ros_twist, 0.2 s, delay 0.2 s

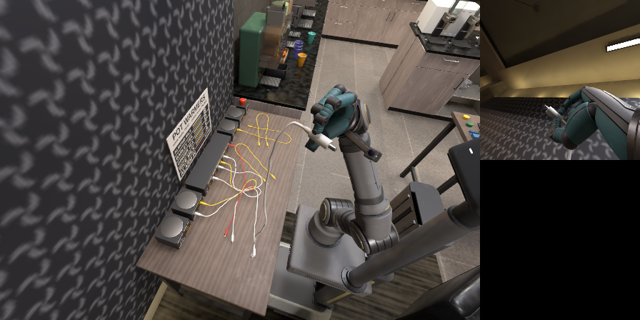R 277 266 1669, 45 89 -9, 5 7 100, 1, tips 15 29 90, 16 47 92, 6 38 52. Base. Camera 303 478 1850, 18 -62 -76, -95 -31 3

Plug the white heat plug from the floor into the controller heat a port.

twist: {linear: {x: 0.000, y: 0.000, z: 0.000}, angular: {x: 0.00, y: 0.00, z: 0.00}}
gripper: {position: 0.000}
thumb: {thumb_x: 0.000, thumb_y: 0.000, thumb_z: 0.000}
index: {index_x: 0.000, index_y: 0.000, index_z: 0.000}
middle: {middle_x: 0.000, middle_y: 0.000, middle_z: 0.000}
cmd_vel: {linear: {x: 0.000, y: 0.000}, angular: {z: 0.00}}
